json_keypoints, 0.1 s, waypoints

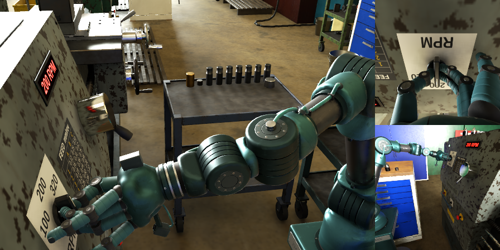R 741 251 1277, 97 0 -26, -1 100 -2, 5, tips 0 -13 144, 35 79 145, 12 10 146, -12 9 146, -35 79 145. Camera 640 715 1685, -15 -86 -49, -99 17 1
{"arm": {"points": [624.6, 250.8, 1307.6, 740.7, 238.7, 1277.1, 740.5, 263.3, 1276.6], "thumb": [0.0, -13.4, 143.6], "index": [34.5, 79.1, 144.9], "middle": [11.5, 9.6, 146.4], "ring": [-11.5, 9.3, 146.3], "little": [-34.5, 79.1, 144.9]}}

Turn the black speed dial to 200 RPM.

{"arm": {"points": [624.8, 250.6, 1308.6, 740.7, 240.3, 1277.7, 740.7, 260.3, 1277.4], "thumb": [0.0, 12.2, 129.0], "index": [34.5, 78.7, 145.1], "middle": [11.5, -13.4, 134.3], "ring": [-11.5, -13.4, 134.3], "little": [-34.5, 78.7, 145.1]}}
